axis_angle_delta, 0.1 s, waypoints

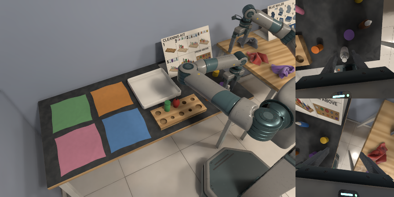R 612 -340 998, 0 0 -100, 0 -100 0, 128. L 424 -75 866, -1 0 -100, -16 -99 0, 58. Base. Camera -34 849 1810, 56 -35 -75, -56 -83 -4

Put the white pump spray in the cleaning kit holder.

right position: 0.0 0.1 0.0; rotation: -0.62 -0.68 -0.38 0.1
left position: 0.0 0.0 -2.0; rotation: -0.16 -0.92 -0.35 0.3
